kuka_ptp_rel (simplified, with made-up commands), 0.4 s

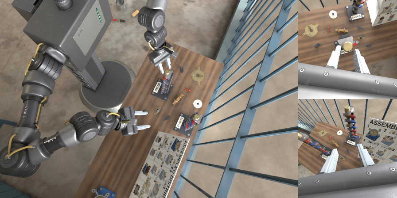R joints 122 66 -111 129 -44 -8 -62, 538 -274 1131, 62 45 -64, 58 -81 -1, 49. L joints 121 8 -108 113 -60 -1 -12, 515 7 1084, 37 -20 -91, -48 -88 0, 33. Torso joints 746. Base. Camera 610 -393 2016, -11 23 -97, 91 41 0

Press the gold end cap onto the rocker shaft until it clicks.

R: PTP_REL {A1 -0.11, A2 0.03, A3 -0.03, A4 -0.19, A5 0.11, A6 0.09, A7 -0.19}
L: PTP_REL {A1 8.12, A2 5.71, A3 5.68, A4 14.79, A5 -2.64, A6 4.65, A7 10.70}
L: GRIP(46.7)
